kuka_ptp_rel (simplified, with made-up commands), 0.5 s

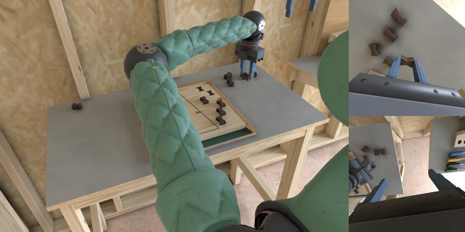R joints 134 64 -119 92 -72 101 -155, 743 -544 278, 0 0 -100, 0 -100 0, 110. L joints 100 -5 -96 72 -79 86 -3, 759 -327 63, 0 1 -100, -98 -18 0, 33. Torso joints 525. Camera -42 360 641, 73 -32 -61, -44 -90 -6

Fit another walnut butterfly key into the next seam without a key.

R: PTP_REL {A1 -0.06, A2 0.08, A3 -0.03, A4 -0.06, A5 -0.03, A6 -0.06, A7 -0.12}
L: PTP_REL {A1 1.08, A2 11.19, A3 -0.45, A4 11.34, A5 0.93, A6 2.58, A7 -11.07}
L: GRIP(23.0)
